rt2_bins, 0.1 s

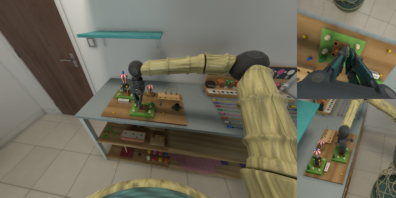R 663 73 111, 0 0 -100, 13 99 0, 7. Camera 136 1 554, 78 1 -62, 1 -100 0

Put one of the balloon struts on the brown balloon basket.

0 128 128 128 128 128 128 206
